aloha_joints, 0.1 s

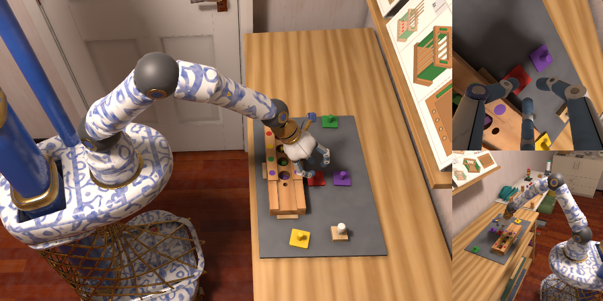R joints 42 36 29 104 -53 21 108, 611 -204 83, 46 -19 -87, 5 -97 24, 30, tips 0 -23 147, 20 11 146, -20 12 147. Torso joints 534. Base. Camera 203 -817 1093, 14 59 -79, 95 -31 -6
[0.730, 0.624, 0.507, 1.807, -0.931, 0.370, 1.889, 0.21, 0.000, -0.023, 0.147, 0.020, 0.011, 0.146, -0.020, 0.012, 0.147, 0.534, 0.000, 0.000, 0.000]

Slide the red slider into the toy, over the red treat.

[0.713, 0.638, 0.488, 1.801, -0.944, 0.359, 1.902, 0.21, 0.000, -0.023, 0.147, 0.020, 0.012, 0.146, -0.020, 0.012, 0.147, 0.534, 0.000, 0.000, 0.000]
